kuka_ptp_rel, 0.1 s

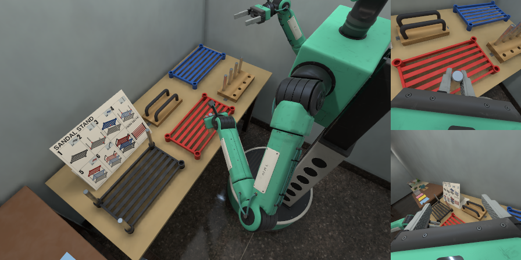R joints 19 28 -3 132 -103 64 -4, 517 -139 500, 50 86 -15, 82 -52 -24, 110. L joints -23 45 -15 135 -157 45 14, 411 226 185, 66 -39 -65, -49 -87 3, 19. Torso joints 718. Base. Camera 9 816 1074, 37 -44 -82, -77 -64 0

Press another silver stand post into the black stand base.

R: PTP_REL {A1 0.04, A2 -0.02, A3 -0.06, A4 -0.05, A5 -0.04, A6 0.00, A7 0.00}
L: PTP_REL {A1 -3.80, A2 0.72, A3 4.51, A4 -0.46, A5 2.03, A6 -2.21, A7 -0.48}
L: GRIP(0.0)
